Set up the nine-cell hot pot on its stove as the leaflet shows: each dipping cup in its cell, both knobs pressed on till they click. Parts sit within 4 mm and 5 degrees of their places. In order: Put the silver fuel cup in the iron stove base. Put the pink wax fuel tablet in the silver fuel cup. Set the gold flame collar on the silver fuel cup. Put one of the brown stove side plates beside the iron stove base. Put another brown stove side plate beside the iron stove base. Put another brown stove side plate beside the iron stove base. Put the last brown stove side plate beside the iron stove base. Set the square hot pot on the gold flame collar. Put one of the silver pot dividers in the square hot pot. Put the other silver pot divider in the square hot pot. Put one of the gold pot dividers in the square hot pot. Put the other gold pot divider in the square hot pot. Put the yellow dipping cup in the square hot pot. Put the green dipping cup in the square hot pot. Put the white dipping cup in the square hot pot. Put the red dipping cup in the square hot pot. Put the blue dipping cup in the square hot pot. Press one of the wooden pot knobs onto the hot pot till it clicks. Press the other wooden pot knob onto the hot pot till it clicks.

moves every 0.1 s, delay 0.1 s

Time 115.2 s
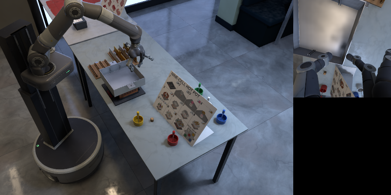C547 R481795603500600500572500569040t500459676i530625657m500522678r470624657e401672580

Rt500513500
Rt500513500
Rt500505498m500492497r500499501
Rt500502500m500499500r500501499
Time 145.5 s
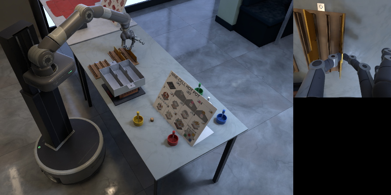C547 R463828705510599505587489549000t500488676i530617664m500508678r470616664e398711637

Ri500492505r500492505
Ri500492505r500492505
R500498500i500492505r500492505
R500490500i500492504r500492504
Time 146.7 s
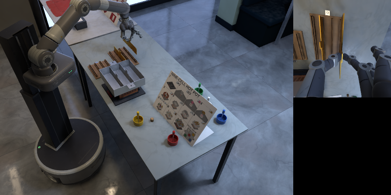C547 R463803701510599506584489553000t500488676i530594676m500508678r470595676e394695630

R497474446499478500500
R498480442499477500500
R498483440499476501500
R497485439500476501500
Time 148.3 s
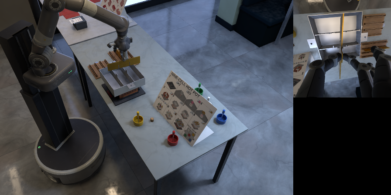C547 R458775601496599512460487591000t500488676i530594676m500508678r470595676e381655568

R500525487499495501500
R500526497
R500522500
R500513500
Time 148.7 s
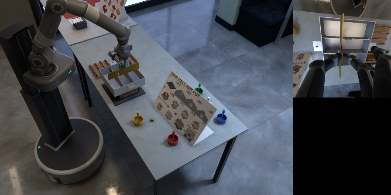C547 R458785593493599511451487586000t500488676i530594676m500508678r470595676e385657565

hold
hold
hold
R499500500500500499500
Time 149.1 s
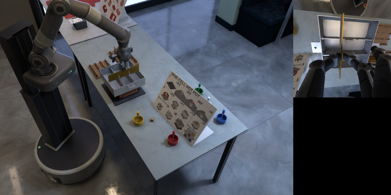C547 R458788593493599511451487586000t500488676i530594676m500508678r470595676e387658565

R499501500501500499500
R499504500
R500506499
R500508500
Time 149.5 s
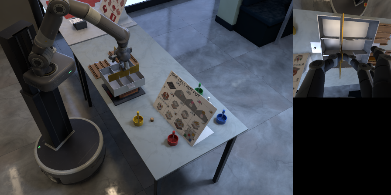C547 R458789593494599511451487586000t500488676i530594676m500508678r470595676e387658565

R500507500
R500504500
hold
hold
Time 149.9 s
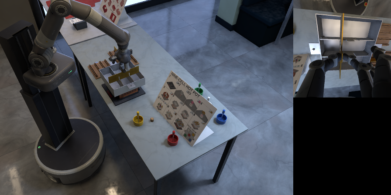C547 R458792593494599512451487586000t500488676i530594676m500508678r470595676e389659565

hold
R500500500
R500503500500500501500
R500510499
R500517499
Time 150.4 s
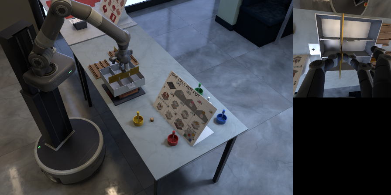C547 R458793593493599512451487586000t500488676i530594676m500508678r470595676e390660565

R500521500
R499522500
R499520500
R500516500
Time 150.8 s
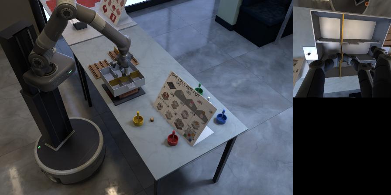C547 R458802593493599512451486586000t500488676i530594676m500508678r470595676e395663564

R500508500
hold
hold
R499501499t500508497m500487494
Rt500503499m500495498
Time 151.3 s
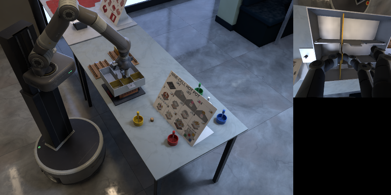C547 R458805593493599512451487586000t500488675i530594676m500508678r470595676e397665564

R500501500t500499500m500501500
Rt500498500m500502500
Rt500496500m500503500
Rt500495500m500503500
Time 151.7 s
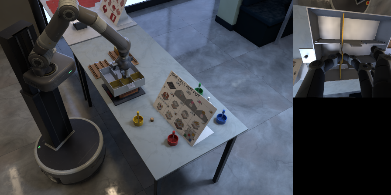C547 R458806593493599512451487586001t500487676i530594676m500511679r470595676e397665564

Rt500493500i500514493m500507500r500514493
Rt500496500i500520489r500520489
Ri500522486
Ri500516489m500501499r500514490
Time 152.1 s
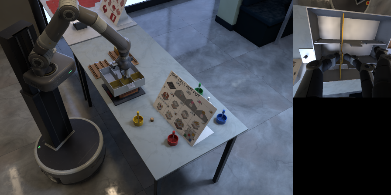C547 R458806593493599512451487586013t500481676i530606671m500516679r470606670e398665564

R500498500i500511491r500511492
R500489500i500506495r500509493
R500479500i500502498r500506495
R499470500
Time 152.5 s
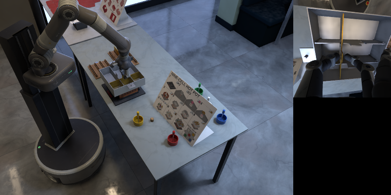C547 R458804593493599512451487586014t500480676i530621661m500517678r470622659e396664564

R499466502500501500500i500505496
R498471512500505500500
R496480525500511500500i500503497
R494492542500519500500
